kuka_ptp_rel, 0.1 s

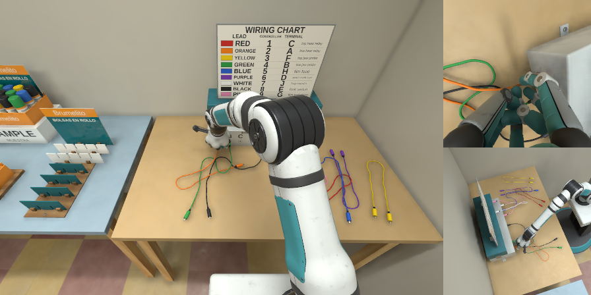R joints -20 36 91 -11 35 101, 695 203 886, 33 0 -94, 29 -95 10, 20, tips 0 24 107, 19 -7 147, 12 16 147, 5 -9 126, 23 9 80. Torso joints 608. Base. Head 0 45. Camera 25 188 1557, 71 0 -71, 0 -100 0

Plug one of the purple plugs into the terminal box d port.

PTP_REL {A1 -0.17, A2 -2.32, A3 2.10, A4 0.57, A5 0.97, A6 -0.33}
GRIP(29.3)
